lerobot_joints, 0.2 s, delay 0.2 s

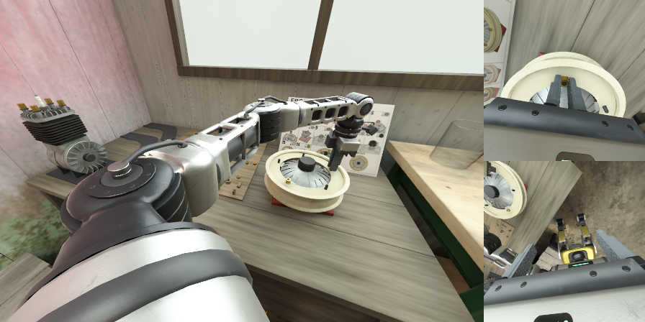R joints 163 -9 -133 53 -7 108 -135, 341 25 488, 0 0 -100, 0 -100 0, 110. L joints 89 33 -85 49 87 -93 -22, 593 311 113, 0 0 -100, -61 -79 0, 13. Torso joints 359. Base. Head 60 35. Camera 85 76 450, 42 71 -57, 86 -51 0
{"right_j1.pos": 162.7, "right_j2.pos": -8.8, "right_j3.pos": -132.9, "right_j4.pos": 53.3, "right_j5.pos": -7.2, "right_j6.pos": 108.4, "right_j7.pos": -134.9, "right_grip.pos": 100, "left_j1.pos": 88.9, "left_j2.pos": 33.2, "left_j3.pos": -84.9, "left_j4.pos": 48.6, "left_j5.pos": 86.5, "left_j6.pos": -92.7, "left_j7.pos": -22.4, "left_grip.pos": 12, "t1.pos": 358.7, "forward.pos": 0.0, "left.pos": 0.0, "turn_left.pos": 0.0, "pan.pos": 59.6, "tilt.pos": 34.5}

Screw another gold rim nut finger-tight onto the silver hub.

{"right_j1.pos": 162.7, "right_j2.pos": -8.7, "right_j3.pos": -132.9, "right_j4.pos": 53.5, "right_j5.pos": -7.2, "right_j6.pos": 108.2, "right_j7.pos": -134.9, "right_grip.pos": 100, "left_j1.pos": 89.3, "left_j2.pos": 33.5, "left_j3.pos": -86.1, "left_j4.pos": 49.3, "left_j5.pos": 87.2, "left_j6.pos": -92.0, "left_j7.pos": -69.8, "left_grip.pos": 0, "t1.pos": 359.2, "forward.pos": 0.0, "left.pos": 0.0, "turn_left.pos": 0.0, "pan.pos": 59.5, "tilt.pos": 34.5}
